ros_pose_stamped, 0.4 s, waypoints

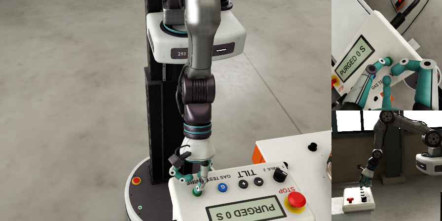R 492 -63 994, 46 -7 -88, -86 -26 -43, 8, tips 0 0 123, 14 8 91, -14 8 91. Camera 861 -202 1584, -73 13 -67, 18 98 0
pose: {position: {x: 0.4924, y: -0.0627, z: 0.9938}, orientation: {x: -0.765, y: 0.597, z: -0.211, w: 0.119}}
gripper: {position: 0.0077}
thumb: {thumb_x: 0.0000, thumb_y: 0.0002, thumb_z: 0.1231}
index: {index_x: 0.0136, index_y: 0.0079, index_z: 0.0911}
middle: {middle_x: -0.0136, middle_y: 0.0079, middle_z: 0.0911}

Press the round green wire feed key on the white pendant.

pose: {position: {x: 0.4916, y: -0.0628, z: 0.9893}, orientation: {x: -0.765, y: 0.597, z: -0.211, w: 0.119}}
gripper: {position: 0.0080}
index: {index_x: 0.0137, index_y: 0.0080, index_z: 0.0918}
middle: {middle_x: -0.0137, middle_y: 0.0080, middle_z: 0.0918}
